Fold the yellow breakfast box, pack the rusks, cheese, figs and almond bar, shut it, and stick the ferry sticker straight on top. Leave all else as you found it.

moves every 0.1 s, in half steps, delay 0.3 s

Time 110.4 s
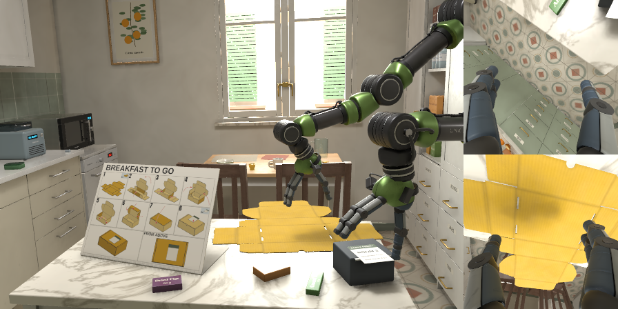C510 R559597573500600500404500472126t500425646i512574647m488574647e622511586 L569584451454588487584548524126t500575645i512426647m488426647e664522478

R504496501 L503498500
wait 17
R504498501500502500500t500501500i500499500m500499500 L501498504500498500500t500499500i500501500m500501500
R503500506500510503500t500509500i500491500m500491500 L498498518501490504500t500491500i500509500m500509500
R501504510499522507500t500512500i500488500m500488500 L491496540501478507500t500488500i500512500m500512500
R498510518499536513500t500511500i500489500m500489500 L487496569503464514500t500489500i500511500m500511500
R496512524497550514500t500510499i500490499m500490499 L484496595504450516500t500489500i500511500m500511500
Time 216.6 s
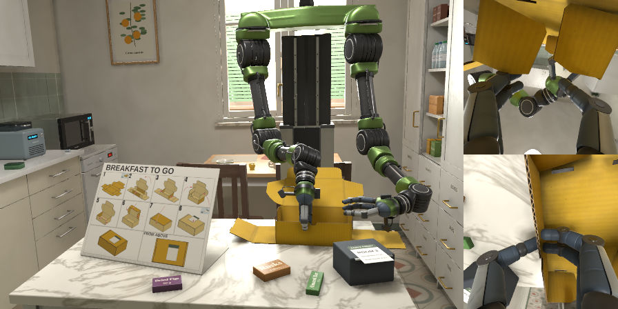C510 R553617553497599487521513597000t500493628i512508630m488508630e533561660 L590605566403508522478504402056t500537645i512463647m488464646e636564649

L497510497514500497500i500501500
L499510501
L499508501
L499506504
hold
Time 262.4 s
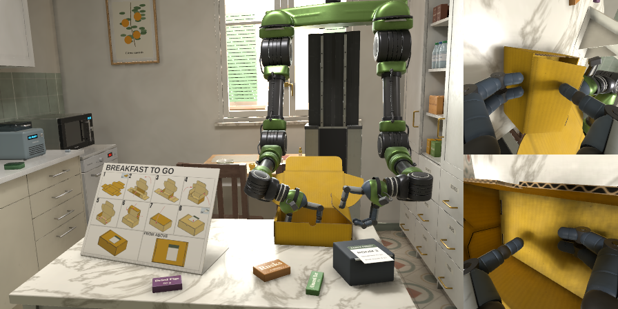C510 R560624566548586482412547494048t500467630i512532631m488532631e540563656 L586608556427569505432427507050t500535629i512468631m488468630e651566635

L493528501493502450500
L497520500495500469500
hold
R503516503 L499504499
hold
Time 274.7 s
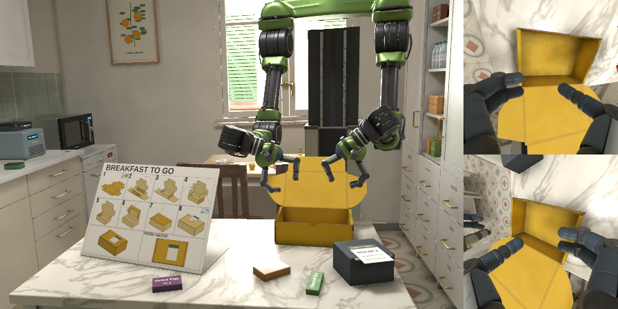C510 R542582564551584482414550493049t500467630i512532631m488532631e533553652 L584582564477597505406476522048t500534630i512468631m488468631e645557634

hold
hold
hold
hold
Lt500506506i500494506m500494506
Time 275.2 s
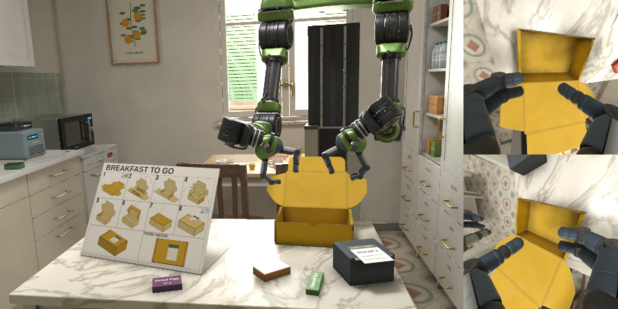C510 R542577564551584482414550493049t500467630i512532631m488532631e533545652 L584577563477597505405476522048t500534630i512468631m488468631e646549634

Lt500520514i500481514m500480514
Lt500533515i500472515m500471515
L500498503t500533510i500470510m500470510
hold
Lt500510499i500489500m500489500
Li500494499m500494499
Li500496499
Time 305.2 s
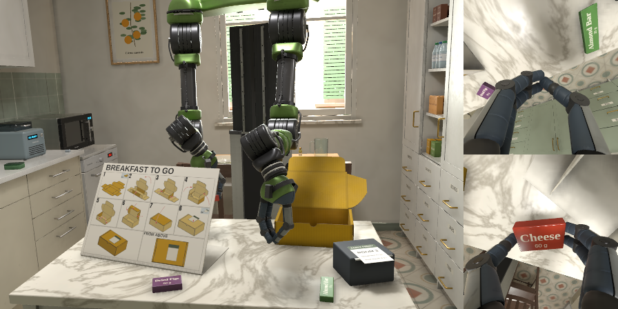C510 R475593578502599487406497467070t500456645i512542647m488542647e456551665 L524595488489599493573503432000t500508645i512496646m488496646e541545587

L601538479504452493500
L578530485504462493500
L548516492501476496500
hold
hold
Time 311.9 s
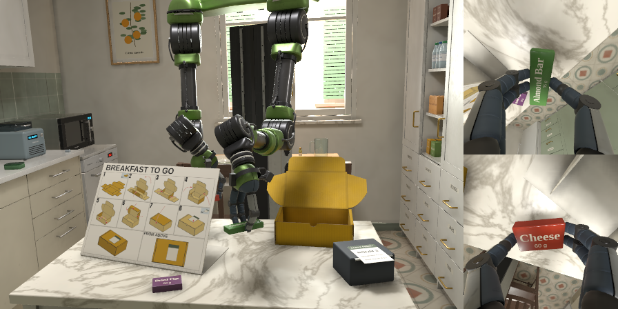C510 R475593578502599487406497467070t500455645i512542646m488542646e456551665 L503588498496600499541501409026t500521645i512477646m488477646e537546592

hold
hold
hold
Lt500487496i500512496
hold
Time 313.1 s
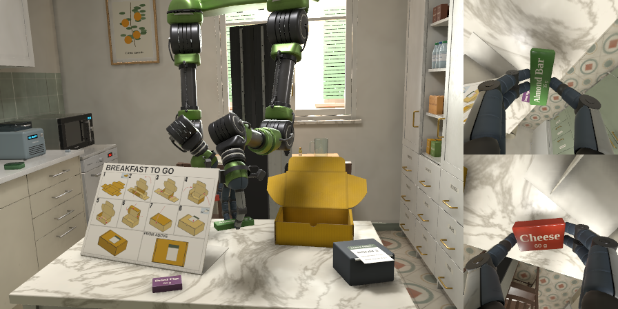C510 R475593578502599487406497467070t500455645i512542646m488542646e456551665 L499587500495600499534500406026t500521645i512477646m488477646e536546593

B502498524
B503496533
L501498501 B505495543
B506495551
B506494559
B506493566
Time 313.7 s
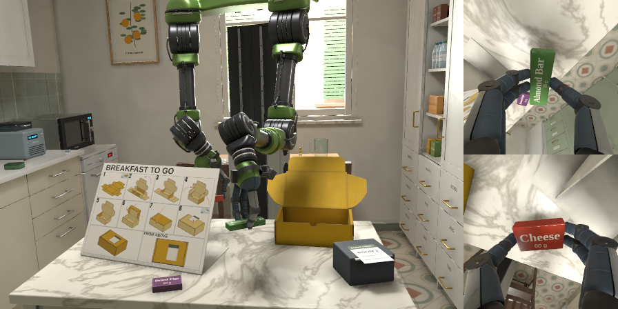C510 R480593576502599487408497461070t500455645i512542646m488542646e455551661 L508587499495600498540500408026t500521645i512477646m488477646e540546594

B507493572
B508493576
B509492579
B509492581
B509492582
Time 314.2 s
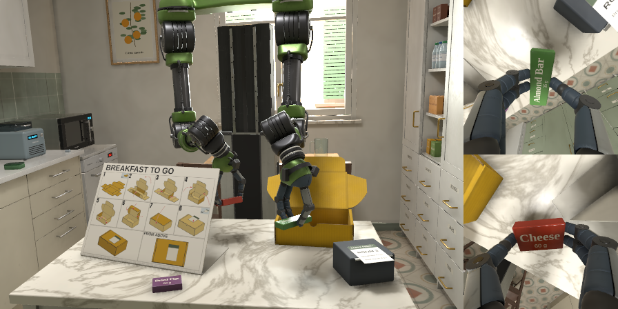C510 R496593569505599488419497442070t500455645i512542646m488542646e453551647 L541587501496600497559500420026t500521645i512477646m488477646e550546600

B508492582
B508492580
B508492577
B508492573
L499498501 B507493568
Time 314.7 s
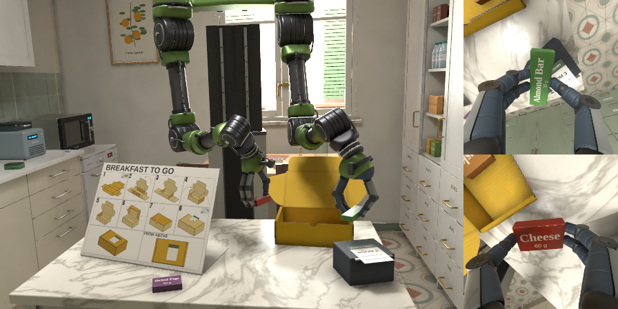C510 R520593566509599490440497420070t500455645i512542646m488542646e455551627 L583588514497600496581500441026t500521645i512477646m488477646e562546612

B507494561
B506495554
B505495546
B503496537
B502497528
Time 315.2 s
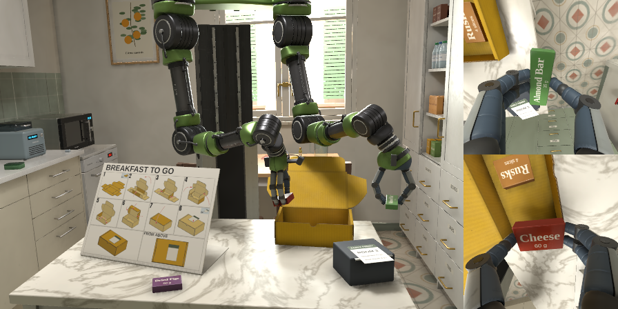C510 R540593569511599493463497407070t500455645i512542646m488542646e462551612 L615587535498600495593500464026t500521645i512477646m488477646e569546624

B502499518
B501499508
hold
hold
hold
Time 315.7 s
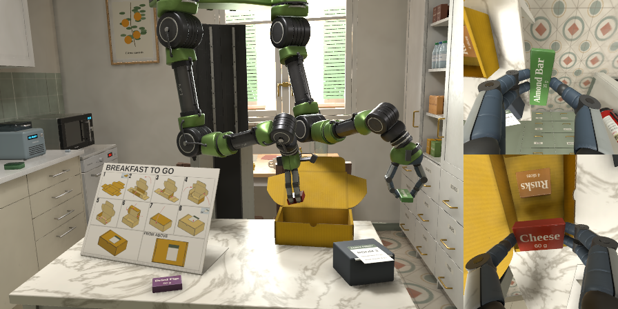C510 R549593573512599494475497403070t500455645i512542646m488542646e466551605 L628587549498600495597500476026t500521645i512477646m488477646e571546631

hold
hold
R521504496501500507500
R548510489506498514500
R585518478508498526500
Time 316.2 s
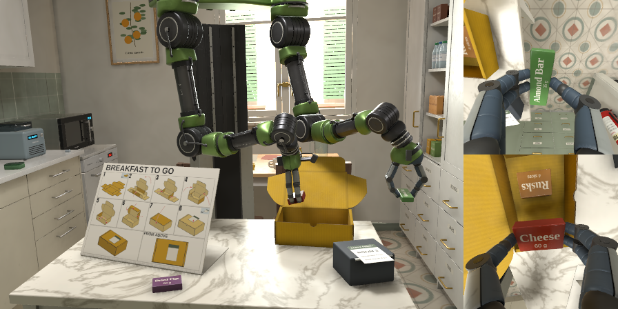C510 R550593573512599494475497403070t500455645i512542646m488542646e466551605 L628587549498600495597500476026t500521645i512477646m488477646e571546631

R609524471511498531500
R615530471511498534500
R602536478510496530500
R565548486507498518500
R530558496503498509500
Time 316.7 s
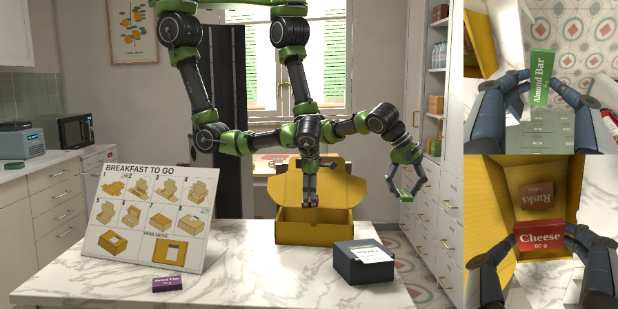C510 R563597569498600499477499403070t500455645i512542646m488542646e482547596 L628587549498600495597500476026t500521645i512477646m488477646e571546631

R503566500
R496564501
R496556501
R497548500
R499538501
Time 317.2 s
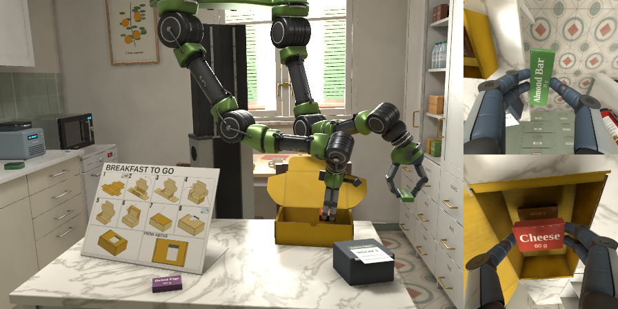C510 R574608566486599503478500402070t500455645i512542646m488542646e502537587 L628587549498600495597500476026t500521645i512477646m488477646e571546631

R499528501
R499516501
hold
R496502501
hold
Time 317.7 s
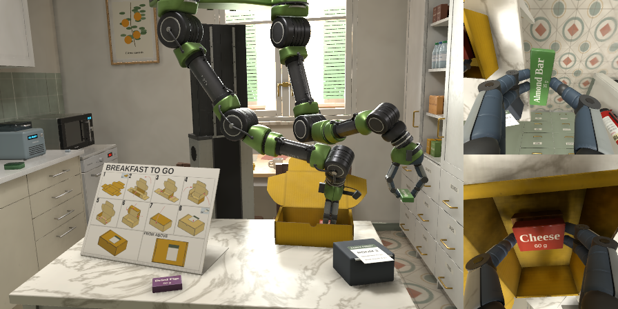C510 R574617566486599503478500402070t500455645i512542646m488542646e504535586 L628588549498600495597500476026t500521645i512477646m488477646e571546631

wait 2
Rt500509500i500494500m500493500
Rt500501500i500500501m500500501
Rt500499500i500502500m500502500
Rt500497500i500502500m500503500
Rt500496500i500503500m500503500
Rt500494500i500506500m500506500
Rt500496500i500506500
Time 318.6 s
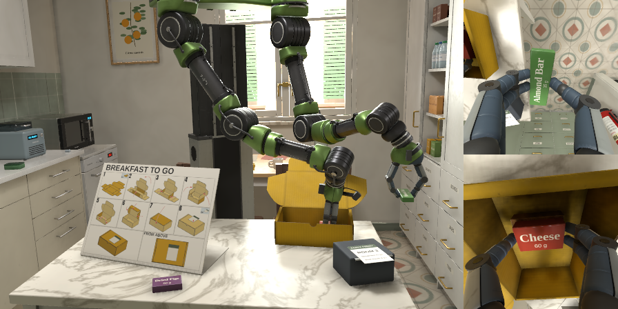C510 R574618566487599503478500402073t500454645i512543647m488543647e505535586 L628587549498600495597500476026t500521645i512477646m488477646e571546631

Rt500499500
hold
hold
hold
hold
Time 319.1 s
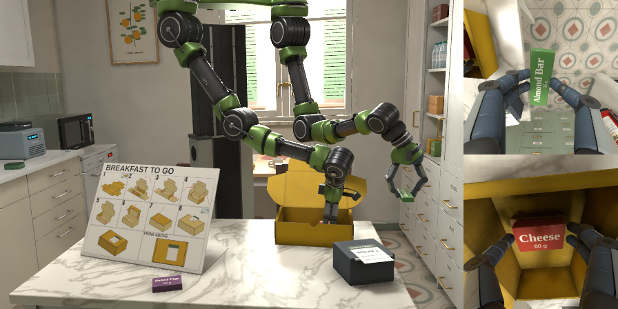C510 R574618566486599503478500402084t500449645i512550647m488549647e505535586 L628587549498600495597500476026t500521645i512477646m488477646e571546631

R497486500
R497468500
R496438499
R493406499500502500500
R465400481500510500500
R421422454500522497500
R379454429500534497500
R352480413500540497500
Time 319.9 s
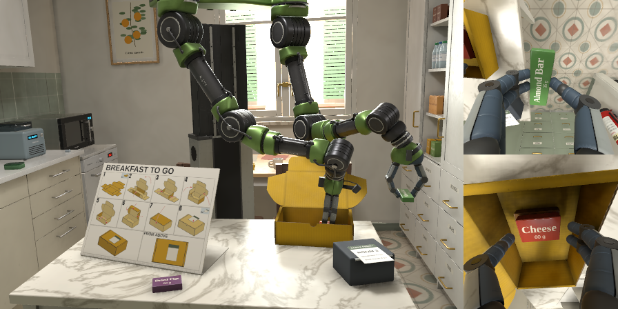C510 R574610566487599503478500402084t500449645i512550647m488550647e502537587 L628587549498600495597500476026t500521645i512477646m488477646e571546631

R342494409500544497500
R341500407497544497500
R341502407497544497500
R344502407496544499500
R344502407496544499500
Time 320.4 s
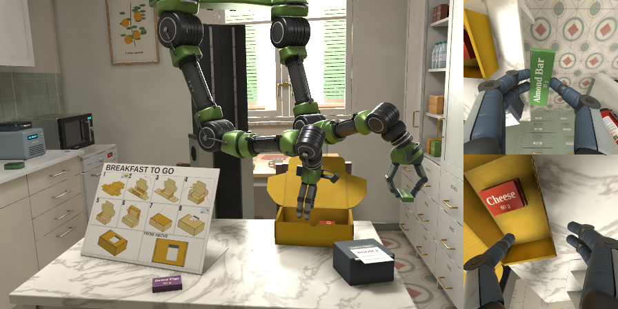C510 R552600553490599505457501410084t500449645i512550647m488550647e483545589 L628587549498600495597500476026t500521645i512477646m488477646e571546631

R344502407496544499500
R342502406494544497500
R342502406494544497500
R342502406494544497500
R342500406494546500500
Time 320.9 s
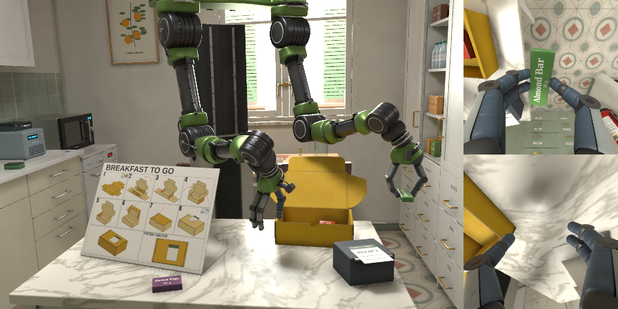C510 R520600534495600506432501427084t500449645i512550647m488550647e468549592 L628587549498600495597500476026t500521645i512477646m488477646e571546631

R342500406494546500500
R342500406494544500500
R344502407494544500500
R346502410494542500500
R362502420496538501500
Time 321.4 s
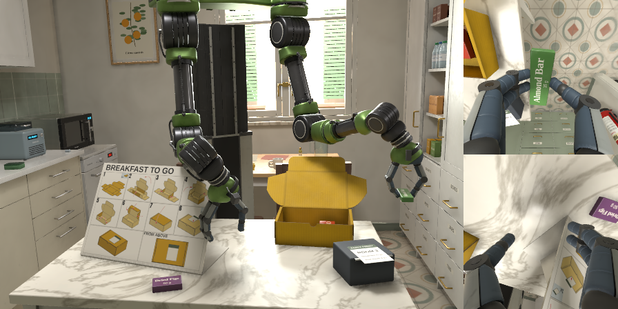C510 R489600514499600504412501452084t500449645i512550647m488550647e461549589 L628587549498600495597500476026t500521645i512477646m488477646e571546631

R389500436496532501500
R422500456496522501500
R459498476
hold
hold
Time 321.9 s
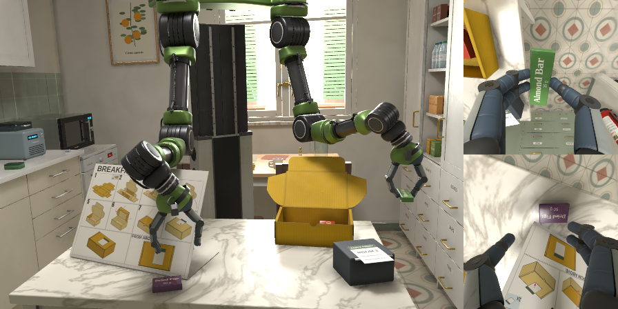C510 R460601497501600501402501479084t500449645i512550647m488550647e453545578 L628587549498600495597500476026t500521645i512477646m488477646e571546631

hold
hold
hold
hold
hold
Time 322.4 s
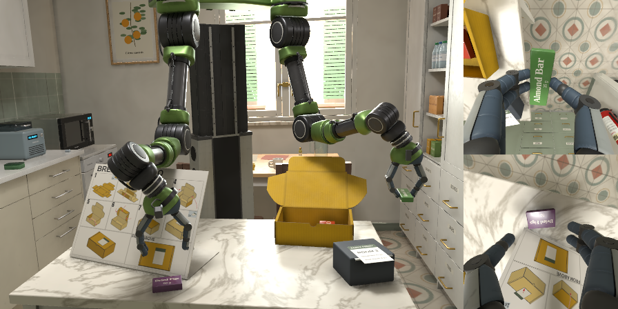C510 R454601494500600500401500484084t500449645i512550647m488550647e451545576 L628587549498600495597500476026t500521645i512477646m488477646e571546631

hold
R503498503
hold
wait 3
R483496520500508500500
R464494541500516500500
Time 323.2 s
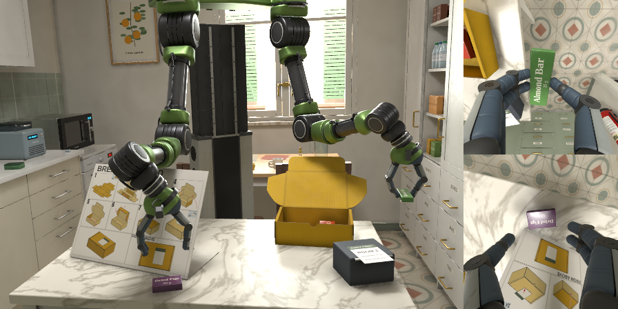C510 R455601494500600500401500484084t500449645i512550647m488550647e452545576 L628587549498600495597500476026t500521645i512477646m488477646e571546631

R443492565500526500500
R430490580500530500500 Lt500488497i500512496m500513496
R423490590500534500500
R420492593501536501500
R419494594501536501500
R417498596503536500500 Lt500486495m500511496
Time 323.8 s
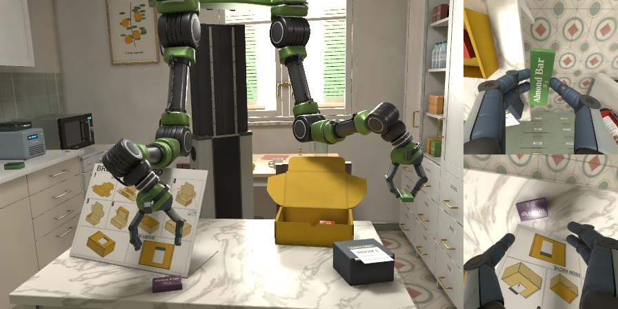C510 R447600501500600500400500495084t500449645i512550647m488550647e451547585 L628587549498600495597500476027t500521645i512477646m488478646e571546631

R417498596501536499500
R422500594501534499500
R443502582501526499500
R469504568
R494504551
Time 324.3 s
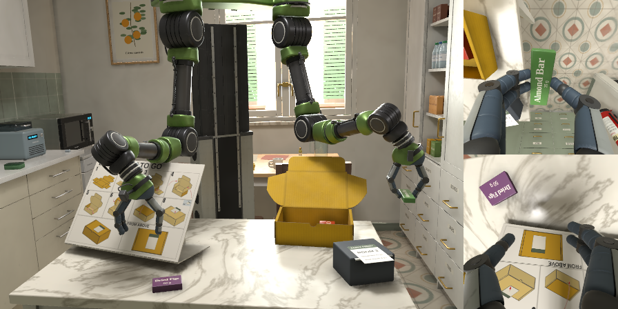C510 R432597519499600499402500520084t500449645i512550647m488550647e452550600 L629588549498600495597501476026t500522646i512478646m488478646e571546631

R507502538
R514502528503500500500
R517502523503498500500
R520502517
R521502516501496499500
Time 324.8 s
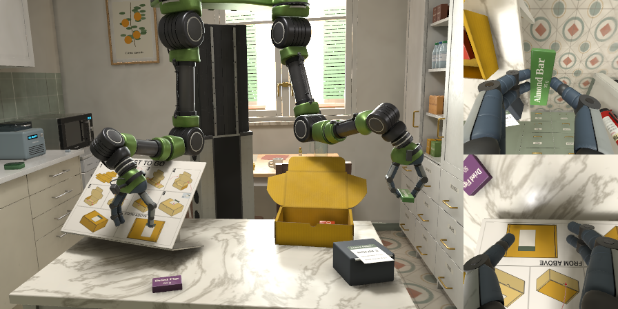C510 R427597533500600499405500531084t500449645i512550647m488550647e457551610 L628588549498600495597501476026t500522646i512478646m488478646e571546631

R524502516
R524502516501496499500
R524500516500496500500
R523500517t500499500
R517502517
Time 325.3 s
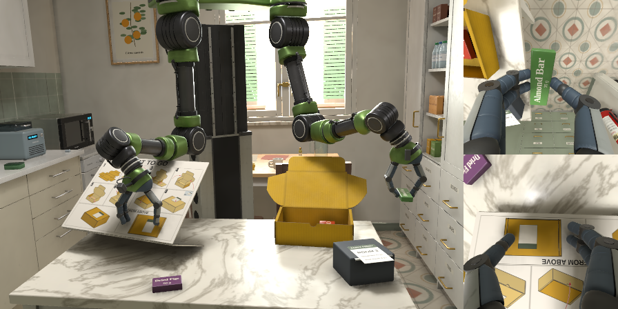C510 R430597537500600500404500530084t500449645i512550647m488550647e460551614 L627587549499600495597500476026t500522646i512478646m488478646e571546631

Rt500498500
hold
Rt500498500
hold
Rm500501500
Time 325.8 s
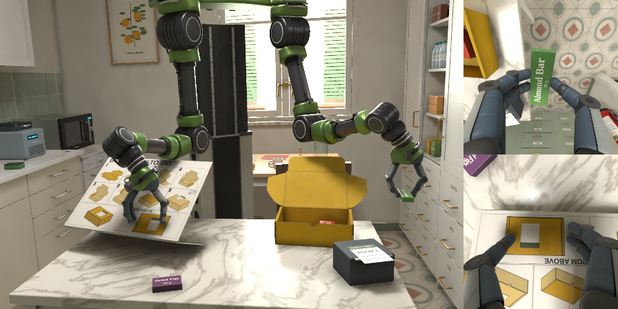C510 R434597539500600500404500528083t500450645i512550647m488550647e462551617 L628587549498600495597500476026t500522646i512478646m488478646e571546631

hold
hold
R493504484t500493500i500504500m500505500
R487506465503498500500t500492500m500506500
R488506436503494500500
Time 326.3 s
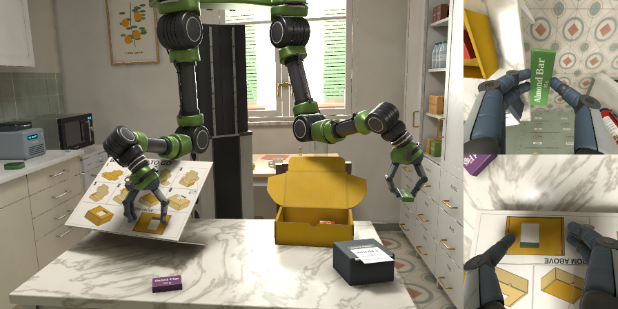C510 R434597539500600499404500528083t500450645i512550647m488550647e462551617 L628587549498600495597500476026t500522646i512478646m488478646e571546631

R495506415503488500500t500499500m500501500
R519512400504480499500t500502500
R546520390507470499500
R570524383510464499500
R583526379510462499500
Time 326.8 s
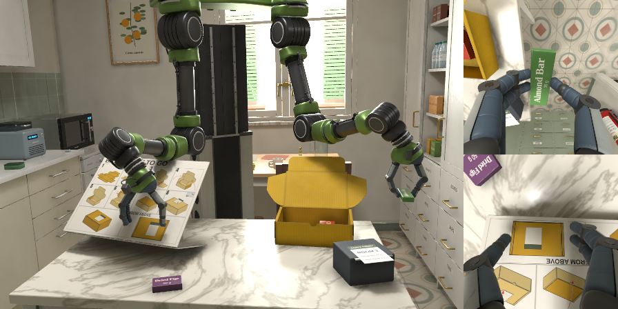C510 R433597531500600500403500526095t500442645i512554647m488555647e457551610 L628587549498600495597500476026t500522646i512478646m488478646e571546631

R587524380510462499500
R584520386507462499500
R570514403506468500500
R551508427504474499500
R530502456501484499500
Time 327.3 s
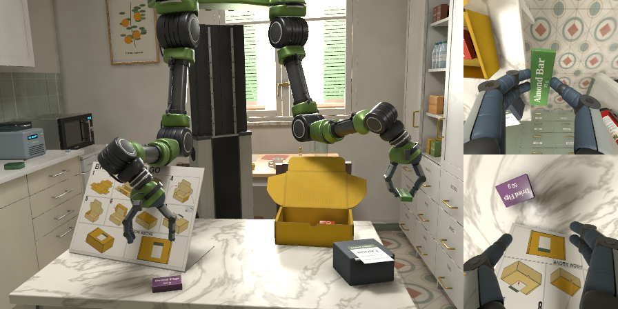C510 R444601508500600506400499503093t500444645i512554647m488555647e451548588 L628587549499600495597500476026t500522646i512478646m488478646e571546631

R513500482
hold
hold
hold
hold
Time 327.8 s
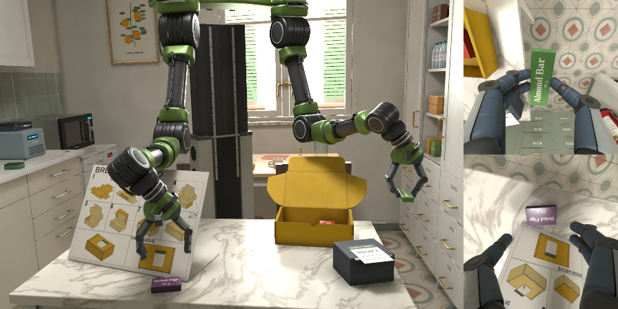C510 R454603493499600509401500486093t500444645i512554647m488555647e451543572 L628587549499600495597500476026t500522646i512478646m488478646e571546631

hold
hold
R499500501
hold
hold
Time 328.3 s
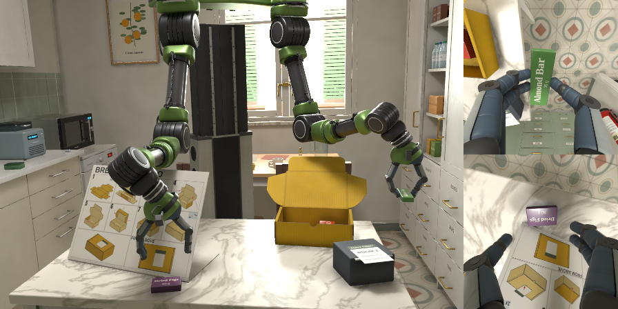C510 R455603493499600509401500486093t500444645i512554647m488555647e451543571 L628587549498600495597500476026t500522646i512478646m488478646e571546631

hold
R501494501 L500496503
R501484501e500482494 L500484503e503484497
R500470503e499468496 L500470503e503470497
R500466503e499462496 L500464503e503462497
R499474504e500470497 L500474503e501472499
hold
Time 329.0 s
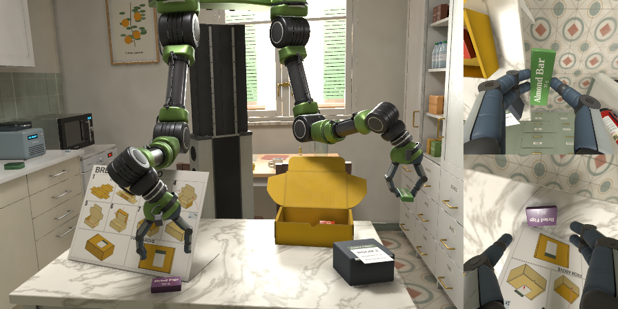C510 R455603493499600509401500486093t500444645i512554647m488555647e451542571 L628587549498600495597500476026t500522646i512478646m488478646e571546631

hold
hold
R486496517500506500500
R467494535497514500500
R449492556494522500500
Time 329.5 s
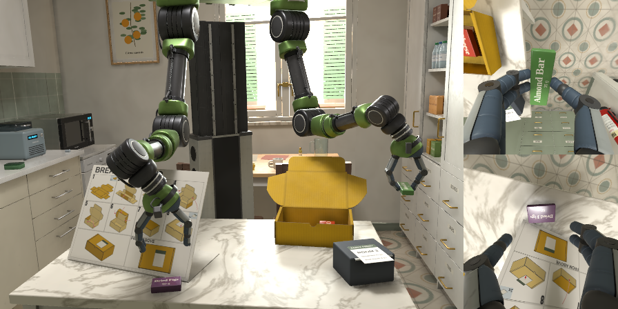C510 R454598493499600509401500486093t500444645i512554647m488555647e451537571 L628582549498600495597500476026t500522646i512478646m488478646e571541631

R436490569494526500500
R429490576494530500500 Lt500485495i500510497m500511497
R427490577494530500500
R427490577496532501500
R429490576494530503500
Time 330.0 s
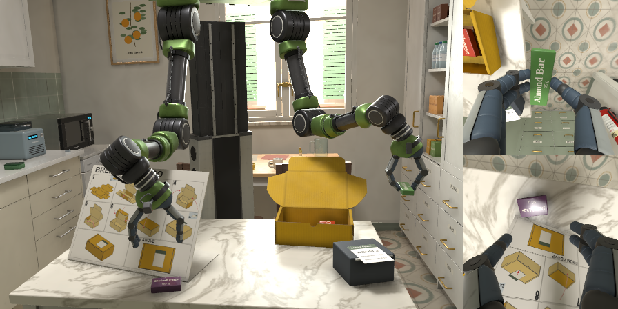C510 R448597500500600506400500496093t500444645i512554647m488555647e450541580 L628582549498600495597500476026t500522646i512478646m488478646e571541631

R429490576494530503500
R432492576496530501500
R447494572496524501500
R466500565497518500500
R487506555499510501500
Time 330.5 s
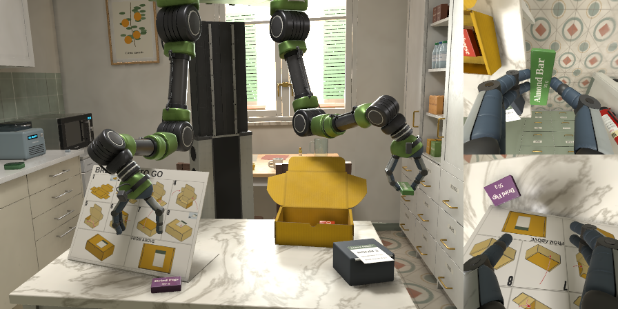C510 R433595515500600502402500517093t500444645i512554647m488555647e451544596 L628582549498600495597500476027t500522646i512478646m488478646e571541631

R503508545
R511508537
R514504531
R517502528
R517500526500498500500
